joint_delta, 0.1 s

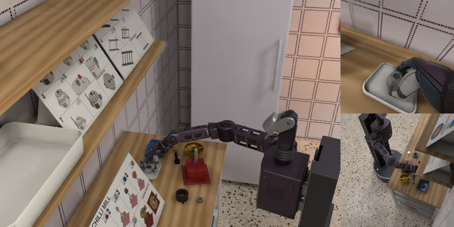R joints 82 22 -95 50 108 -35 12, 686 -51 18, -6 44 -90, 97 23 5, 37, tips 13 16 104, 19 66 105, 5 66 104, -8 33 54, -18 32 48. Torso joints 599. Base. Camera -122 1212 1281, 40 -75 -53, -89 -46 -3

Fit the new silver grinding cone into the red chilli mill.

R500500500500500500501484t500514497i500491499m500490499r500500498l501500497 B500500500
